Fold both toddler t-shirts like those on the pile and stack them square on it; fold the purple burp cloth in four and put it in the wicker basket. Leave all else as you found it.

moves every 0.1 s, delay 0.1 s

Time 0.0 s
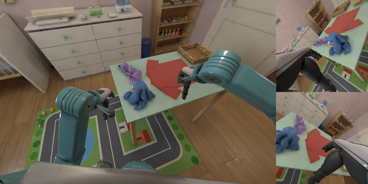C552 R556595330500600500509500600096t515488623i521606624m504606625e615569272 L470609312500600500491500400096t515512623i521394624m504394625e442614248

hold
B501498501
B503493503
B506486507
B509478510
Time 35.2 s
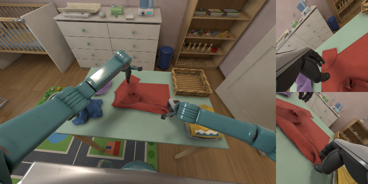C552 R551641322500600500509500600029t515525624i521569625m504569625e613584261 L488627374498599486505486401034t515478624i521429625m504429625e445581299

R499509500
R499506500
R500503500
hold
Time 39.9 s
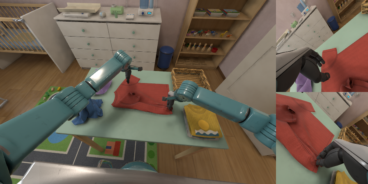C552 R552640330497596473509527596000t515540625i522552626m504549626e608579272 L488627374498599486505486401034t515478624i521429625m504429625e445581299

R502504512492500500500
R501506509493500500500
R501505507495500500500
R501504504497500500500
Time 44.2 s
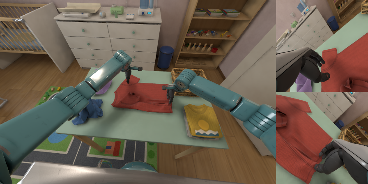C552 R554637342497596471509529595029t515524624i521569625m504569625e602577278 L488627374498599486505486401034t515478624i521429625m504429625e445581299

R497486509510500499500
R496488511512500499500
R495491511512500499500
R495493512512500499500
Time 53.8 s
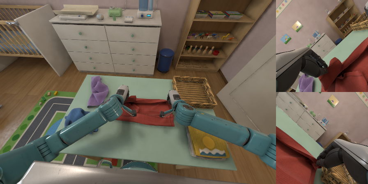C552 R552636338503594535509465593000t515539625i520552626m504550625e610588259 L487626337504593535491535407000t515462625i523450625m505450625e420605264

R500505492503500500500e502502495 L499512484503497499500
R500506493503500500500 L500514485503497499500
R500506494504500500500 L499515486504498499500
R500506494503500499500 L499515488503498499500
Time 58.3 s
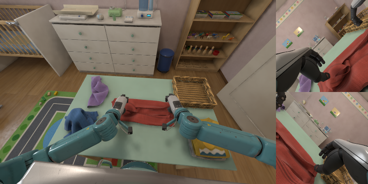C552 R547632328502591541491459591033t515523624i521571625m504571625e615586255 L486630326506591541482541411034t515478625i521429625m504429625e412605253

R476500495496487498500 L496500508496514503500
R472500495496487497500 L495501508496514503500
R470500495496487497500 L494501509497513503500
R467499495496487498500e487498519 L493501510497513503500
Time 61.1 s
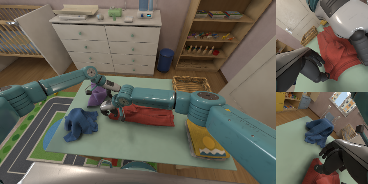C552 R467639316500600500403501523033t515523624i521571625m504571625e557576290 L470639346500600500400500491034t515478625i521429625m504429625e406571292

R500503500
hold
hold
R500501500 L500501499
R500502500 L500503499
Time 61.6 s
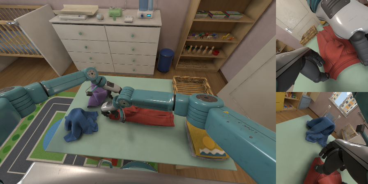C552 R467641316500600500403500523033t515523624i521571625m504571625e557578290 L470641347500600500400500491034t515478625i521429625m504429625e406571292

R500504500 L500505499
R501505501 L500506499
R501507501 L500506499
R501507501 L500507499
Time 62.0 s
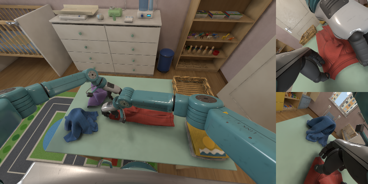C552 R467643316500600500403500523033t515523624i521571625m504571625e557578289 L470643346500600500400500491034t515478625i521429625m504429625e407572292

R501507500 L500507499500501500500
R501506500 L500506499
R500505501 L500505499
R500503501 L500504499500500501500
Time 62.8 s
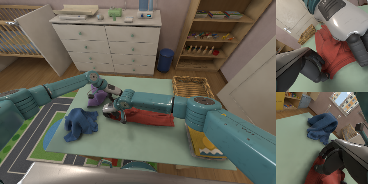C552 R467646317500600500403500523033t515523624i521571625m504571625e556580288 L470646346500600500400500492033t515478625i521430625m504429625e408574292

Rm500496500
R500502500i500495500m500495500 Lt500496500i500504500m500504500
Rt500505500i500495500m500495500 Lt500497500i500504500m500504500
Ri500495500m500495500 Li500505500m500504500
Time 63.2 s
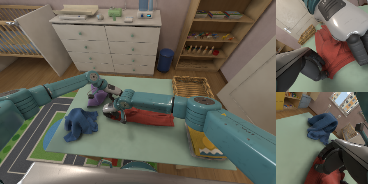C552 R467646317500600500403500523026t515524625i521565625m504566625e556580289 L470646346500600500400500492022t515470624i521433625m504433625e408574292

Rt500501500i500495500m500495500 Lt500497500i500505500m500504500
Ri500495500m500495500 Li500505500m500504500
Ri500495500m500495500 Lt500497500i500506499m500505500
Ri500494500m500495500 Lt500497500i500506499
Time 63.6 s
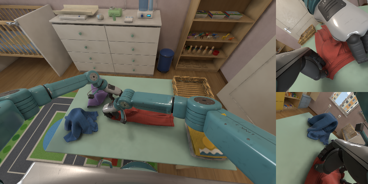C552 R467646317500600500403500523020t515524625i521559626m504560625e556579289 L470646346500600500400500492016t515467624i521436626m504437625e408574292

Ri500494500m500495500 Lt500497500i500506499m500505500
Ri500494500m500495500 Lt500497500i500505500m500505500
Ri500494499m500495500 Lt500496500i500505500m500505500
Ri500493499m500495500 Li500505500m501505500
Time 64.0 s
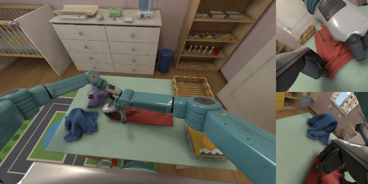C552 R467646317500600500403500523014t515524625i521553626m504554625e556580289 L470646346500600500400500492008t516465624i521441626m504442625e408574292

Rm500494500 Lt500495500i500503500m501506500
Rt500504500i500498500m500496500 Lt499495500i500502499m500506500
Rt500512498i499496498m501497498 Lt499494500m500506500
Rt501518496i499493497m501496497 Lt500493499m500507499
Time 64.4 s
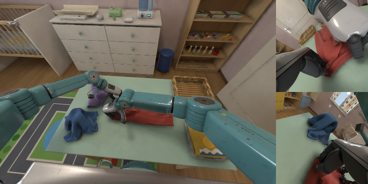C552 R467646317500600500403500523008t515525625i521547625m504549626e556580289 L470646346500600500400500492003t515463625i522442626m504447626e408574292

Rt501521494i498491496m501495497 Lt500491499m500502499
Rt502517495 Lt500492498i499504499m500504498
Lt501487495i499508498m501506497
Lt501482492i499512496m501508496
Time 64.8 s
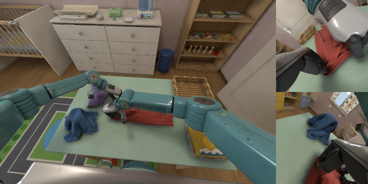C552 R467646317500600500403500523000t514532624i519546624m505546624e556580289 L470646346500600500400500492000t515460626i521443625m504447626e408574292

Ri501491496m500497499 Lt501482493m501509496
Ri501490496
hold
Rt502516496
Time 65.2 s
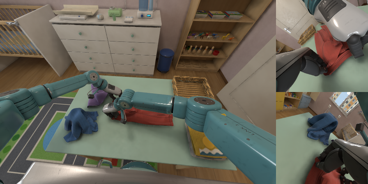C552 R467646317500600500403500523000t515532624i521545624m505546624e556580288 L470646346500600500400500492000t516459625i521445625m504448626e408574292

Rm500496498
hold
R497499500t502517495 L495502500
R493497501 L492499500
R489493501 L488494500
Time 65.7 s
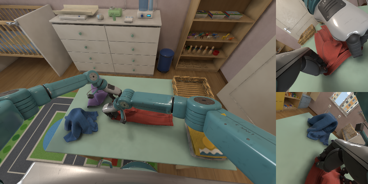C552 R467646317500600500403500523000t514533624i521545624m504546624e556579288 L469645346500600500400500492000t516459625i521445625m504448626e408574292

R487488501 L487489501
R490484501 L491484501e491489500
R493482501 L494482501e491487501
R498480500501500502500 L498480500500500501500
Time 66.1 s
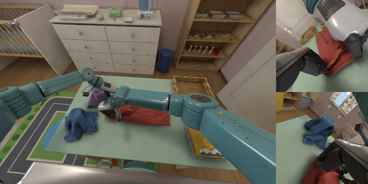C552 R462640317500600500403500523000t514533624i521545624m504545624e552577289 L465640346500600500400500492000t516459625i521445625m504448626e404571291

R502478500501500503500 L501479500500500502500
R505478500500500503500 L505477500500500503500
R506478500500500503500 L507477500500500503500
R508479499500500503500 L508479499500500503500
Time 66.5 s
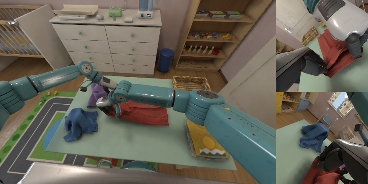C552 R463631317496600501403496523000t514533624i521545624m504545624e556574291 L466631346496600500400496492000t516459625i521445625m504448626e401566292

R509481499500500503500 L509481499500500503500
R511482499500500503500e518492505 L512482499500500503500
R514482499500500503500 L514482499500500503500
R517483498500500503500 L517483499500500503500
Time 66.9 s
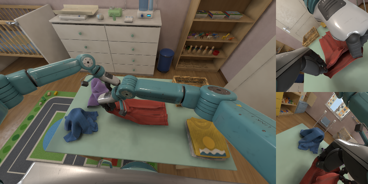C552 R467622317492600501403492523000t514533624i521545624m504545624e563572293 L470622345492600501401492492000t516459625i521445625m504449626e402562294

R519484498500500503500 L518484498500500503500
R519486499500500503500 L520486498500500503500
R519488499500499503500 L520488498501500503500
R519490498500499503500 L520490498501500503500e513491510
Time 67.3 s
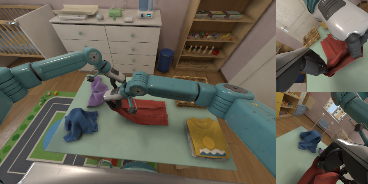C552 R475615316487599502404487523000t514533624i521545624m504545624e573570293 L478616345487599501401487492000t516459625i521445625m504449626e406558298

R520491498500500503500 L520491498500500503500
R520493498500500503500 L520491499500500503500
R521494498500500503500 L521493498500500504500
R522494498500500503500 L522494498500500504500
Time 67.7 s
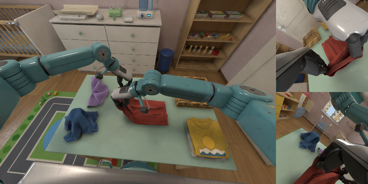C552 R484612315482598502404482523000t514533624i521545624m504545624e583569292 L486612344482598501402482492000t516459625i521445625m504449626e412555302

R522494498500500504500 L522495498501500503500
R521496499500500503500 L521495498501500502500
R519498499500500502500 L518497498500500502500
R514499498500500502500 L514499499500500502500
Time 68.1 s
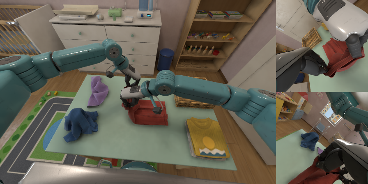C552 R493610314478597503405478523000t514533624i521545624m504545624e594569288 L495610343478597502403478491000t516459625i521445625m504449626e420554306

R509499499 L510500499
R505500500 L505499500500500501500
hold
R500500500 L500500500
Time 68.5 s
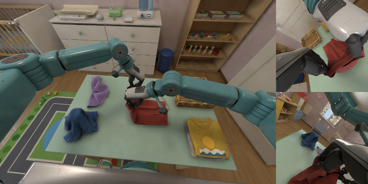C552 R496609314476597503406476523000t514533624i521545624m504545624e598569285 L499609343476597502403476491000t516459625i521445625m504449626e425553307

hold
hold
hold
hold
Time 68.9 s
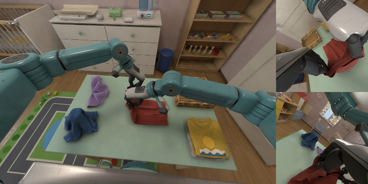C552 R496609314476597503406476523000t514533624i521545624m504545624e598569285 L499609343476597502403476492000t516459625i521445625m504449626e425553307

hold
hold
hold
hold
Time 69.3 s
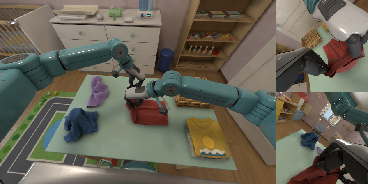C552 R496609314476597503406476523000t514533624i521545624m504545624e598569285 L499609343476597502403476492000t516459625i521445625m504449626e425553307

hold
hold
hold
hold
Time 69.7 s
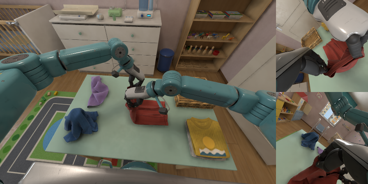C552 R496609314476597503406476523000t514533624i521545624m504545624e598569285 L499609343476597502403476492000t516459625i521445625m504449626e425553307

hold
hold
hold
B500491500
B500477500
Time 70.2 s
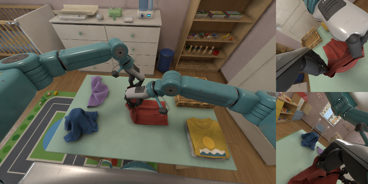C552 R496609314476597503406476523000t514533624i521545624m504545624e598569285 L499609343476597502403476492000t516459625i521445625m504449626e425553307

R503500500500500501500 B500463500
B500458499
B500463499
B500478500
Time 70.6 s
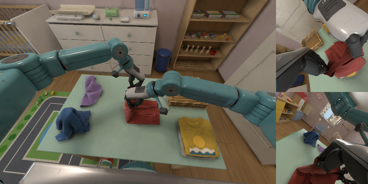C552 R496609314476597503406476523000t514533624i521545624m504545624e598569285 L499609343476597502403476492000t516459625i521445625m504449626e425553307

hold
hold
hold
hold
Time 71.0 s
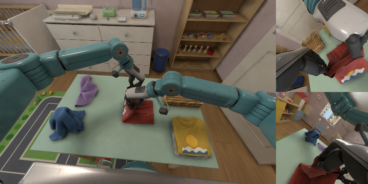C552 R496609314476597503406476523000t514533624i521545624m504545624e599569285 L499609343476597502403476492000t516459625i521445625m504449626e426553307

hold
hold
hold
hold
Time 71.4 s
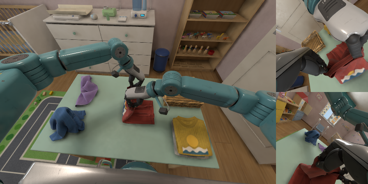C552 R496609314476597503406476523000t514533624i521545624m504545624e599569285 L499609343476597502403476492000t516459625i521445625m504449626e425553307

hold
hold
hold
hold
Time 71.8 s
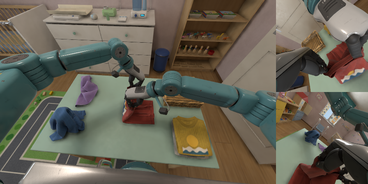C552 R496609314476597503406476523000t514533624i521545624m504545624e598569285 L499609343476597502403476492000t516459625i521445625m504449626e425553307

hold
hold
hold
hold
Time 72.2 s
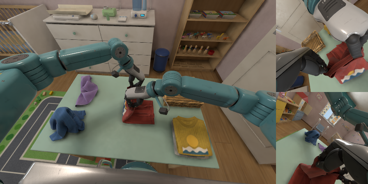C552 R496609314476597503406476523000t514533624i521545624m504545624e599569285 L499609343476597502403476492000t516459625i521445625m504449626e425553307

R502502500500500501500 L502501500500500501500
R505503499500500502500 L505503500500500502500
R509505498500500503500 L509506500500500503500
R511508498500500504500 L511508499501500504500
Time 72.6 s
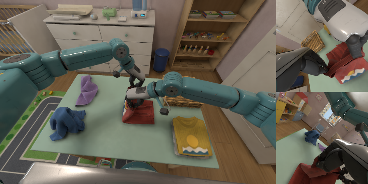C552 R497610314475597503406475523000t514533624i521545624m504545624e600570284 L500610343474597502404475492000t516459625i521445625m504449626e427553308

R513510498500500505500 L513510499501500505500
R514511498501500506500 L514511499501500505500
R514512498501500506500 L514512499501500506500
R514513498500500505500 L514512499501500506500
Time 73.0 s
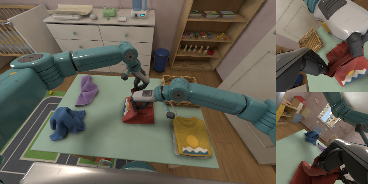C552 R502614313468595503408468523000t514533624i521545624m504545624e606573279 L505614342468595503406468491000t516459625i521445625m504449626e434554309

R514513499500500505500 L514512499501500505500
R513513499500500506500 L514513499501500505500
R513513499500500506500 L513513499501500506500
R513514498501500505500 L513514499500500506500
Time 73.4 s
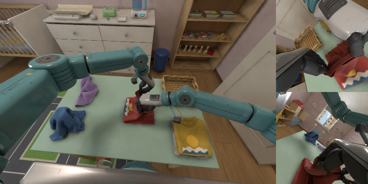C552 R508619312460591504411460522000t514533624i521545624m504545624e610576272 L511619342460592504409461491000t516459625i521445625m504449626e444556309

R512514498501500505500 L513514499500500505500
R512515499501500505500 L512514499501500505500
R512515499500500505500 L511515499501500505500
R511516499500500505500 L511515499501500505500
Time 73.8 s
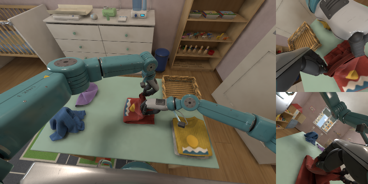C552 R513625312453588505415453522000t514533624i521545624m504545624e613581265 L516625342452588504412453491000t516459625i521445625m504449626e455558308

R510516499501500504500 L510515499501500504500
R509515499501500504500 L509516499501500503500
R507514499500499503500 L508515499500500503500
R506513500500500502500 L507513500
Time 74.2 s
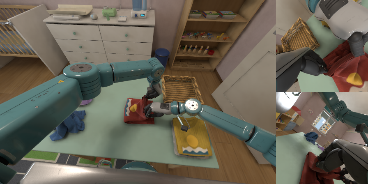C552 R517632311447585505418447522000t514533624i521545624m504545624e612587258 L520632341447585505415448490000t516459625i521445625m504449626e465561305

R505510500501500502500 L505510500500500502500
R503507500 L503506500
R501504500 L501503499
L500501500
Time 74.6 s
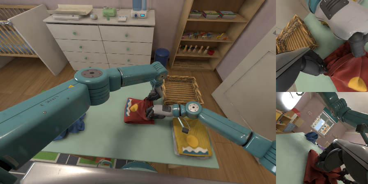C552 R519636311444583505419445521000t514533624i521545624m504545624e611591255 L522636341444583505417445490000t516459625i521445625m504449626e471563302

hold
hold
R500502499500500501500 L500503500501500501500
R500505499 L500505500
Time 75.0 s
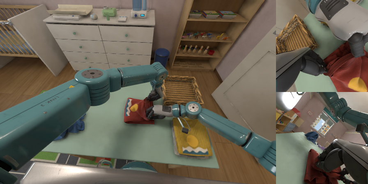C552 R519637311444583505419445521000t514533624i521545624m504545624e610591255 L522636341444583505417445490000t516459625i521445625m504449626e471563302

R500506499500500502500 L500506500500500501500
R499505499 L500506501500500502500
R500506499500500501500 L500506501500500502500
R500506499500500501500 L500505500
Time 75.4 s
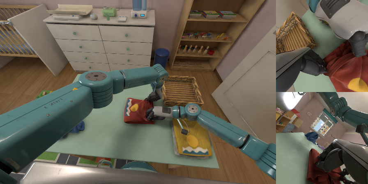C552 R519639311442582505421443521000t514533624i521545624m504545624e609593254 L522639341442581505419443490000t516459625i521445625m504449626e474564301

R500504499500500501500 L500503500500500501500
hold
hold
hold
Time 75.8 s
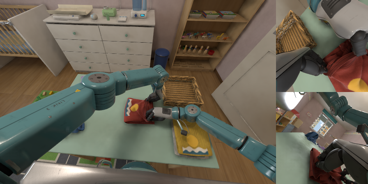C552 R519640310442581505421442521000t514533624i521545624m504545624e608594253 L522640341441581505419442490000t516459625i521445625m504449626e476565300

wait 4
R501499500i498492496 L501500500t501483493m500507496
R502498500t502509497i499501499m500504500 L502499500t500492496i500502498m500500498
R502498500t502497500i501515502m500517502e503496502 L503498500t499508499i500491500m500488500
R502499500t502489501i502521502m500521502 L502498500t499517500i500484501m501480501
R502499500t501486501i501520501m500516500 L502499500t499520500i500484501m501482500
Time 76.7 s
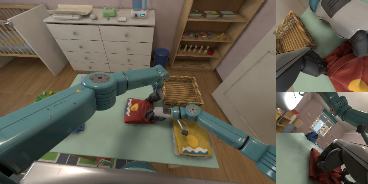C552 R519640310442581505421442521000t514535623i520550624m504551625e609593253 L522640341441581505419442490000t516459624i521444624m504446625e477564299

R503499500t500491501i500514500m500512500 L502499500t500513500i500490500
R503498500t500496500 L502498499i500497500m500497499
R502498500i500502500m500504500 L503498499
R502498500 L502498500
